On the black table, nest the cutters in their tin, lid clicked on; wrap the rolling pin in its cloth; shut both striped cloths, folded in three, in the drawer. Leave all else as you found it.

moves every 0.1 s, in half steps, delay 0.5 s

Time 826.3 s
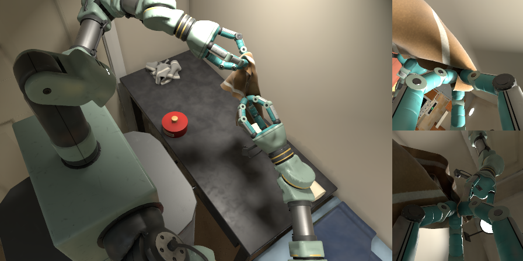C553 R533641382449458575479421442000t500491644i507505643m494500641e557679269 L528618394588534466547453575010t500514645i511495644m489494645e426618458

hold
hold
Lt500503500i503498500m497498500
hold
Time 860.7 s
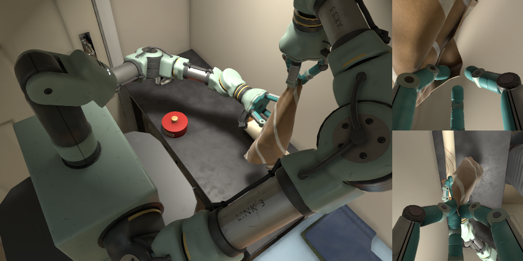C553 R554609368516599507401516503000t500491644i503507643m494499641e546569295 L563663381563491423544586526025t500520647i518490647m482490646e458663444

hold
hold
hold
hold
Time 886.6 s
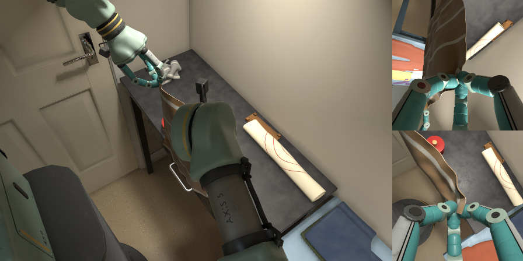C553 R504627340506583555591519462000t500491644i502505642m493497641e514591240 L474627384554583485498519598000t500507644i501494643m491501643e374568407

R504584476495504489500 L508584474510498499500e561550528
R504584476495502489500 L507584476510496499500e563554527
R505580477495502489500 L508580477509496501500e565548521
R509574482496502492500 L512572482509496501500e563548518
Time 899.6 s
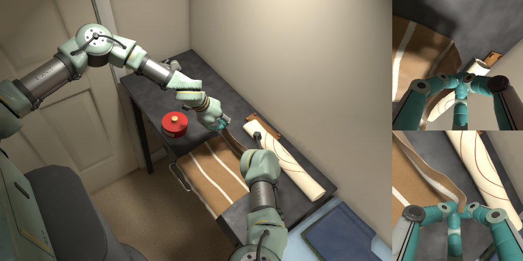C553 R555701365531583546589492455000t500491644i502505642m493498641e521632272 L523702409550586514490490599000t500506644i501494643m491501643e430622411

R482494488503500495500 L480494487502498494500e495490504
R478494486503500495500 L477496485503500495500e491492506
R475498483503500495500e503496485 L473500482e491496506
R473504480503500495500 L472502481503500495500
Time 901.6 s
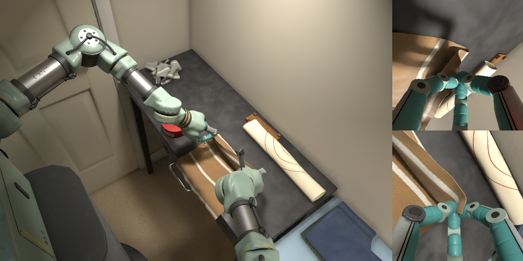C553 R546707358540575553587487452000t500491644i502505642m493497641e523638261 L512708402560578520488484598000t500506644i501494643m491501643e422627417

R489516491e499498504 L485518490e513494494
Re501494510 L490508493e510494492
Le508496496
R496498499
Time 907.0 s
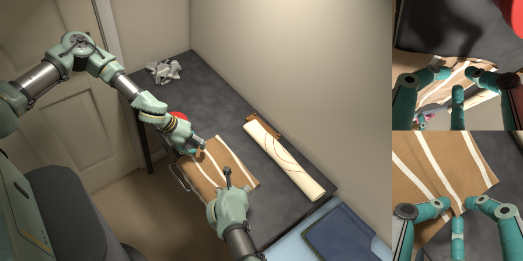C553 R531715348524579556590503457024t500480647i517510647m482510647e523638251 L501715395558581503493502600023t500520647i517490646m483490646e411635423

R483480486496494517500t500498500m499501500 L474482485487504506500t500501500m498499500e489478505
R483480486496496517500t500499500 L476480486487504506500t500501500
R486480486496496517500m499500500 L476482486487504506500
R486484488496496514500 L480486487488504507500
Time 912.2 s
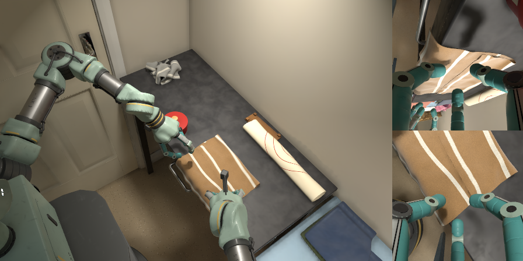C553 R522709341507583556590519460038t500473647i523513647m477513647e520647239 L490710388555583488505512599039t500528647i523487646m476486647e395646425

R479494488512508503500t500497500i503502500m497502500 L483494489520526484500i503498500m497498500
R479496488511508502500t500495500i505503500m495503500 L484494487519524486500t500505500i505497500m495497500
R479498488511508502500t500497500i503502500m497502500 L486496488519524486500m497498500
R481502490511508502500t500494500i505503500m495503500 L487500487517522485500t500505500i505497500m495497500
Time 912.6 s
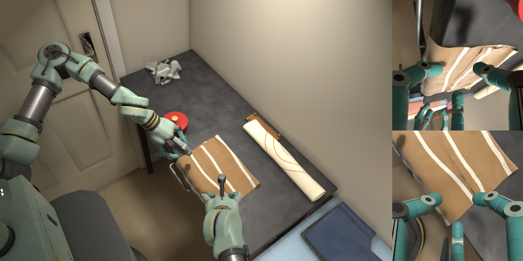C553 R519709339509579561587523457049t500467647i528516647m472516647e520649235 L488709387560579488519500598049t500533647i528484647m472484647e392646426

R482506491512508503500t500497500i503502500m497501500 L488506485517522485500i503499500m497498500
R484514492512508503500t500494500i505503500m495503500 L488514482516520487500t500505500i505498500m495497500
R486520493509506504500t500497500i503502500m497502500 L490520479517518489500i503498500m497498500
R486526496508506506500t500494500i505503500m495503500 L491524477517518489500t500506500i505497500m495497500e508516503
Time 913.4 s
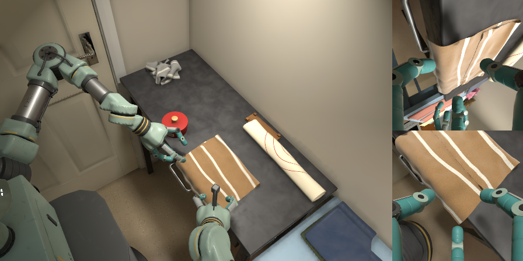C553 R514709337513571569582531453071t500457647i537522647m463521647e519654228 L485709383568572487540477589070t500543647i537479647m463478647e387649428

R490538501i503502500m497502500 L497536486509510494500t500504500i503498500m497498500
R493540503t500497500i503502500m497502500 L501538488505506496500i503498500m497498500
R495540504503500499500t500498500 L501538491t500503500
R497534505 L500532493i502499500
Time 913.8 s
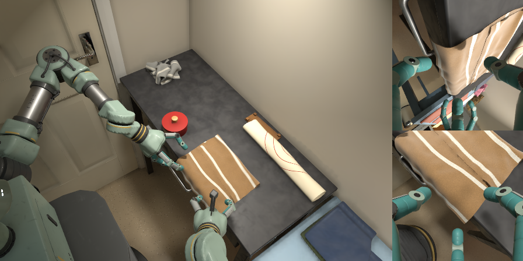C553 R512713336513569572580535451081t500451647i542524647m458524647e520660227 L484714380571569487547468583081t500549647i542476647m458476647e388652428

R498526503 L501524496t500501500
L499514497m499500500
R497506501
hold
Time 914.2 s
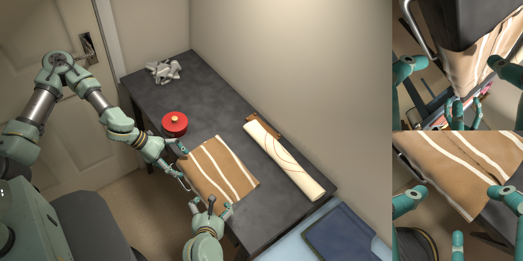C553 R511719336513568573579537451089t500447647i546527647m455526647e520664227 L484719378572568486550463579089t500553647i545474647m455473647e390656429

hold
hold
R501496503t500498500i502501500m498501500 L504498501t500501500i501499500m499499500
R506494509t500496500i504502500m496502500 L512500503t500504500i503498500m497498500e515494496
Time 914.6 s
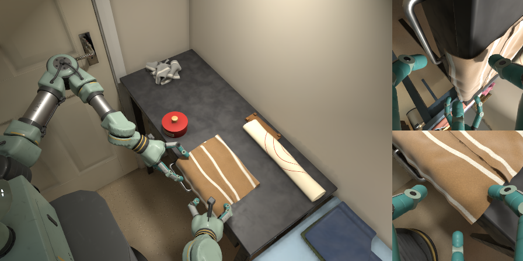C553 R511723337514567573579537451091t500447647i546527647m454527647e521668228 L484723377572568486550463578092t500554647i547473647m454473647e391660429

R512490518t500496500 L522500507
R516488523t500496500i503502500m497502500 L529500510i503499500m497498500
R520488525 L533500512
R521490526 L532498514
R521492526 L530498513
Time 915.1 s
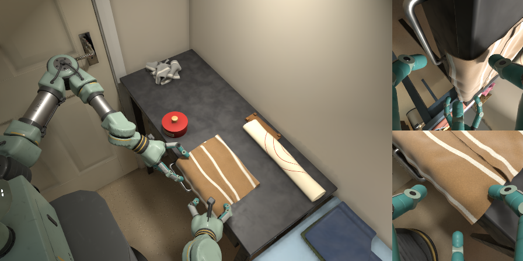C553 R511724337514567573579537451093t500445647i547527647m453527647e521669228 L485723377572568486550463579093t500555647i547473647m453473647e391661429

R521492523t500501500 L528496512t500498500i499500500
R518492519 L521496509t500499500m501501500
R513492513t500503500i498499500m502499500e501488520 L513496506t500497500i497501500m503502500
Rt500506500i495497500m505497500 L505494503t500494500i493504500m507504500
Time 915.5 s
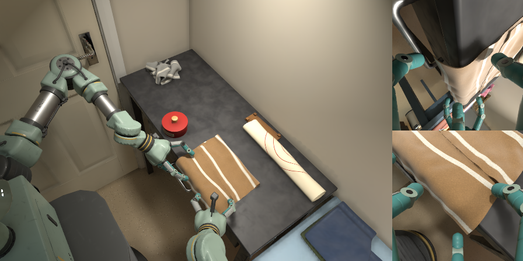C553 R514722341513567573579537451101t500441647i550529647m450529647e522668230 L489724379572568486550463579100t500558647i550471647m450471647e394660428

R502494501t500503500i499499500m502499500 L499494502t500498500i498501500m502501500
R498494496t500502500i496498500m504497500 L496492499t500501500i498501500m502501500
R496494495t500509499i488493499m512493499 L494494498t500495499i491505499m509505499e500492500
R496494492t500502500i497498500m502499500 L491494499t500499500i498501500m503502500
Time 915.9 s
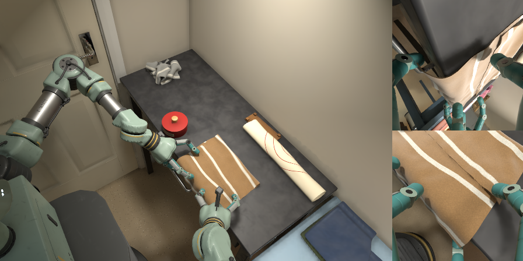C553 R517722344513567573579537451101t500442647i550529647m450529647e522667234 L493724381572568486550463579099t500557647i550471647m450471647e397660428

R496496492t500501500i497498500m503498500 L491496499t500496500i498501500m503502500
R496496492t500499500i502501500m499500500 L489496498t500496500i495503500m505503500
R496498492t500503500i499499500 Lt500491499i489507498m511506498
R494498494t500505500i493496499m506497499 L492496497t500499500i498501500m502501500
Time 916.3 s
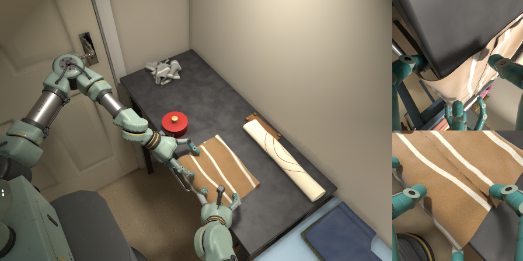C553 R518721345514567573579537451092t500446647i547527647m454527647e522665234 L494723381572568486550463579090t500554647i546474647m454474647e397659427

R493498493t500511499i485491498m514492498 L492494497t500492499i492505499m508505499
R493498493t500502500i499499500m502499500 L489494498t500499501i503498501m496498501
R494496491t500505500i495497500m506497500 L489494498t500497501i501500501m499499501
R496496492t500499501i505503501m498502501 L489496498
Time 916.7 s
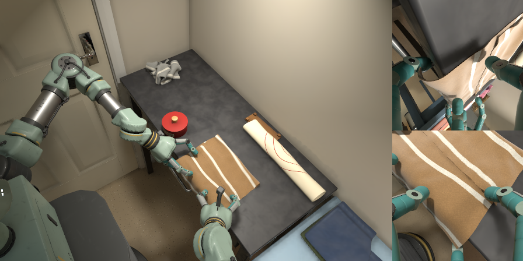C553 R518721344514567573579537451084t500449647i542524647m457525647e522665234 L493723381572568486550463579080t500549647i541476647m459477647e396658428

R494496491i499500500m501500500 L489496498t500497500i499501500m501501500
R493496493t500501500i502501500 L491496496t500495499i493504499m506504499
R493498493t500501500i499500500 L489496495i497502500m503502500
R493498493t500506499i494496499m506496499 L489496495t500495499i494503499m506503499
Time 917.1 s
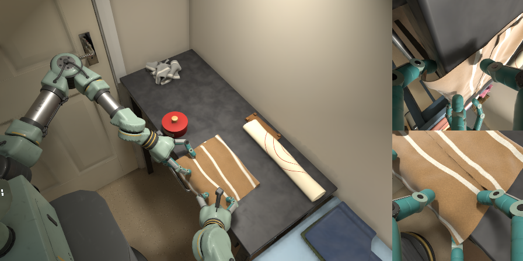C553 R517721343514567573579537451067t500457646i534520646m463521646e522665233 L491722381572568486550463579066t500543646i535480646m465480646e395658428

R494498491t500504500i497498500m503499500 L489496495t500489498i488507497m512507497
R494496491t500505499i495497499m505497499 L489496498t500498500i497502499m503502499
R494496491t500511498i488493497m512493497 L489494498t500493499i491505498m509505498
R494496491t500503500i497498500m503498500 L489494498t500502501i504498502m496498502
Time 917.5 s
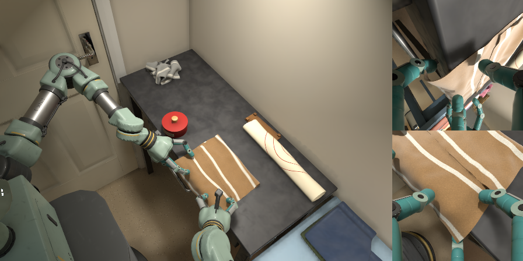C553 R516721342514567573579537451067t500458647i535520647m464521646e522665232 L490722381572568486550463579061t500539646i533481646m467481646e394658428

Rt500508499i491495498m509495498 L489494498t500499501i502499502m498499502
R494496494t500498501i504502502m497502502 L491494496t500499501i499500501m501500501
R494494494t500500501i502501502m499501502 L491494496t500498501i499500501m501500501
R493494493i504502502 L491494496t500497499i494503498m505503498
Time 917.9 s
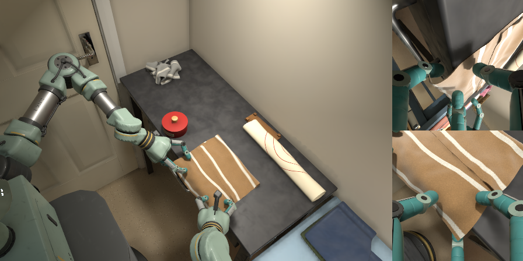C553 R516721341514567573579537451058t500462646i531518646m468519646e521665231 L489722380572568486550463579044t500531645i525486645m475486645e393659428

R494494491t500502500i499500500m501499500 L491494499t500491497i488507496m512507496
Rt500505499i493496498m506496498 L491494499t500498499i497502499m502502499
R496496492t500503500i497498500m503498500 L491494499t500494499i494504498m506504498
Rt500503499i496497499m504497499 Lt500503502i503498502m497498502
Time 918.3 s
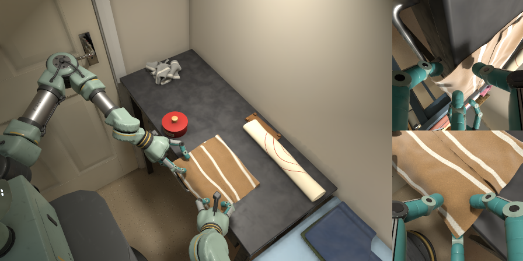C553 R515721340514567573579537451044t500469646i525514646m474515645e521665230 L487721380572568486550463579044t500530646i526485646m474485646e392658429

R497496493t500509497i489494496m511494496 L492494497t500497500i495503499m505503499
R497496493t500501500i498499500m501499500 L492494497t500500501i502499502m498499502
R497496493t500505499i493496498m507496498 L492494497t500498500i498501500m502501500
Rt500498502i503502502m498502502 L494494498t500491497i491505496m509505496
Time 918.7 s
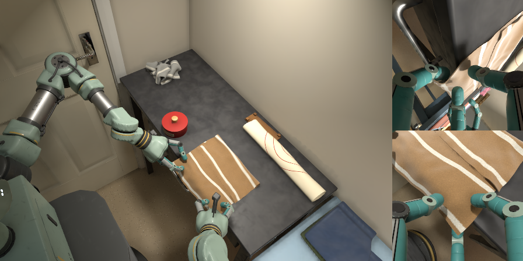C553 R514720339514567573579537451043t500470646i525514646m475515646e521665229 L487721380572568486550463579028t500524645i518490644m482490644e391658429

R496496495t500502500i497498500m503499500 Lt500499500i499500500m501500500
Rt500510497i488493495m512493495 L496496499t500494498i492505497m508504497
Rt500501500i499500500m501499500 Lt500504502i506496503m494496503
R497498498t500498502i506504503m495503503 Lt500503502m494497503
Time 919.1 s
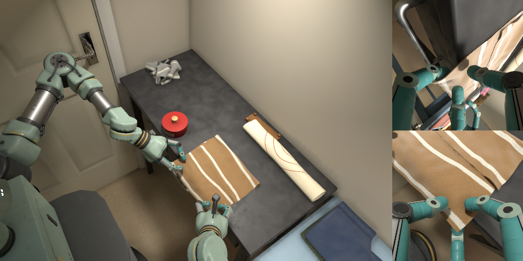C553 R514720338514567573579537451028t500476645i517510645m481510644e521665228 L485720380572568486550463579027t500523646i517490645m482490645e390658429

Rt500496503i509505504m492505504 Li507496503
hold
hold
hold
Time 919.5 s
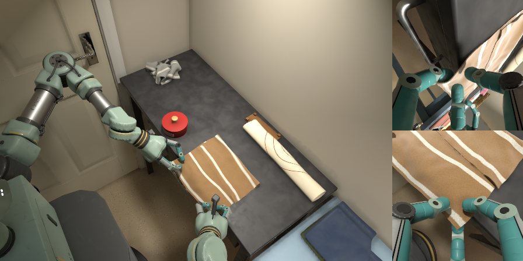C553 R514720337514567573579537451020t500479645i514508644m485509644e521665227 L485720380572568486550463579017t500519645i513492644m487492644e389658429

R498498496t500503499i497498499m503498499 Lt500498499i498501499m503501499
Rt500506498i493496497m507496497 L496498499t500494498i493504497m508504497e500494500
R497498493t500502500i499499500m501499500 Lt500499500i499501500m501501500
Rt500504498i495497498m505497498 L494496498t500496499i495503498m505503498
R497496493t500501501i500500502m499500502 L494496498t500500501i501500502m500500502
Rt500501500i499500500m501499500 Lt500499500i499500500m501501500
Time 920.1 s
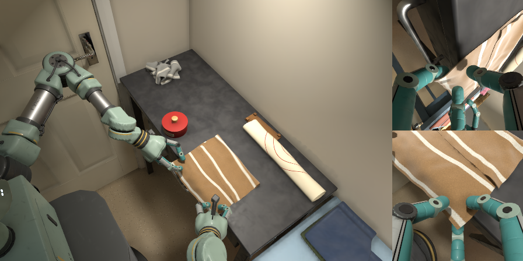C553 R514720337514567573579537451028t500478647i519511646m481511646e521665227 L485720380572568486550463579028t500522647i519489646m481489646e389658429

Rt500505498i494497497m506496497 L494498501t500495498i494504497m507504497
R496498495t500503501i497498501m503498501 L494498501t500497501i497501501m503502501
R497498493i499499502 L493498500
Rt500501502i500500502m500500502 L493498500t500499501i500500502m500500502
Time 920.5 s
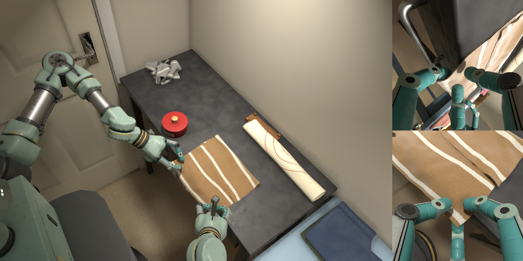C553 R514720337514567573579537451019t500482646i515508645m485509645e520665226 L484720380572568486550463579020t500519646i515491645m485491645e389657429

R497498493t500502500i499499500m502499500 Lt500496500i497502500m502501500
Rt500505498i494497497m506497497 L496498499t500497500i498501500m501500500
Rt500503500i497499500m502499500 L496498499t500496498i495503497m506503497
Rt500504498i495497497m505497497 Lt500491496i488507493m513508493
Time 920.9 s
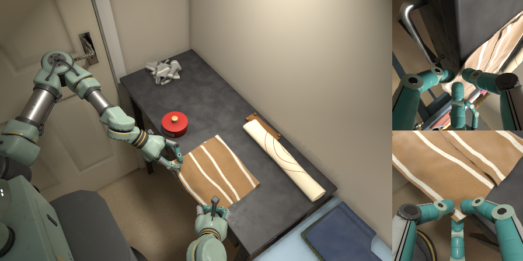C553 R514720336514567573579537451010t500487645i511506644m489506644e520665226 L484720380572568486550463579010t500515645i511494644m490494644e388657429

Rt500509496i489494494m511494494 Lt500486492i482510488m519511487
Rt500514492i483490488m517490488 Lm516509489
Ri484491489
Lt500489494
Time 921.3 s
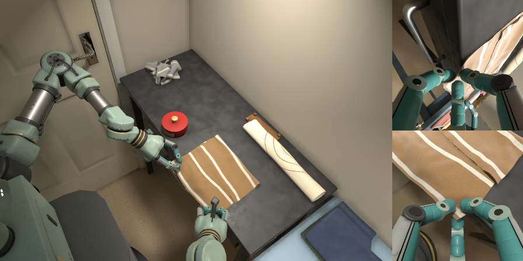C553 R513720335514567573579537451007t500489646i510506646m490505646e520665225 L483720380572568486550463579007t500512646i510494646m490494646e388657429

hold
hold
hold
R495496497497502501500 L493496496499498502500
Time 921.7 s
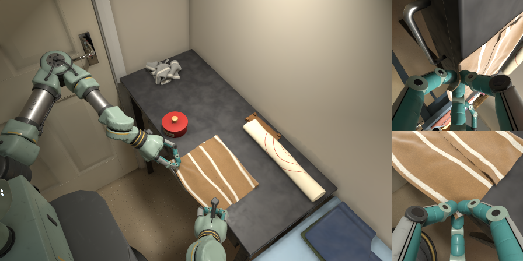C553 R513720335514567573579537451001t500492645i507504645m492504645e520665225 L483720380572568486550463579000t500509645i508495645m495498644e387657429

R492496494495504504500 L490496493499498504500
R483494489491506506500 L483494486498494511500
R478494486487508508500 L476494482497492515500
R472494481483510511500 L469494477497490519500
R468494479481512511500 L465492477496488521500e518460488
R466494480480512513500 L463494476496488524500e520458487
R466492480480512513500 L462492475495488526500e522458485
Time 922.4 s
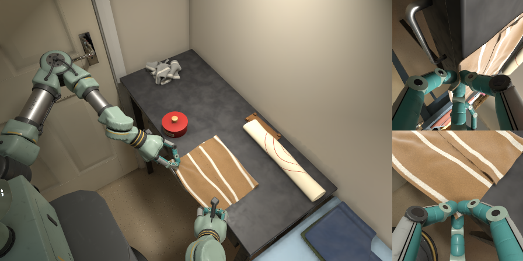C553 R513720335514568572579537450001t500492645i507504645m492504645e520665225 L482720380572568486549464579000t500509645i508495645m495499644e387657429

R466492480478512515500 L463494473495488526500e524462485
R464492479478512515500 L463492473495488526500
R465494477478512515500 L463492473496488524500
R467492478480512513500 L463492476496488524500
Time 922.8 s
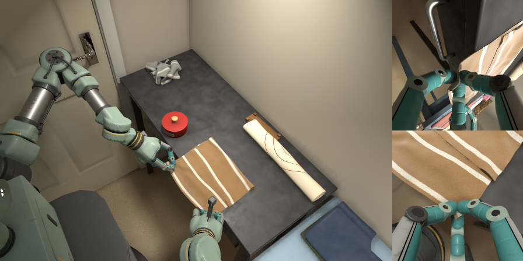C553 R509719332513574566573537443001t500492645i507503645m492504645e520662227 L478719377566575488548470582000t500509645i508495645m495499644e389653428

R468492479480512513500 L464494474496488524500
R470492480481512511500e497470529 L467494478495488523500
R475494483485510509500e497474522 L472494481497490519500
R479496488488506507500 L478496486498492513500
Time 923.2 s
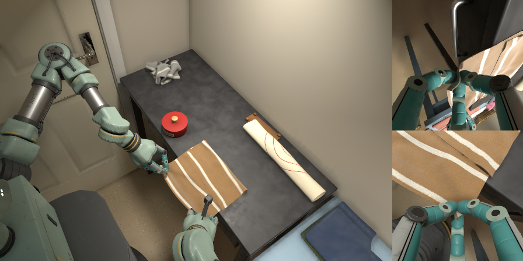C553 R504719329512582556567536435001t500492645i507503645m492504645e520657230 L472719373556582490546479586000t500509645i508495645m495499644e392647426

R488496492492504504500 L487496491499496509500
R493498496
L497496498
hold
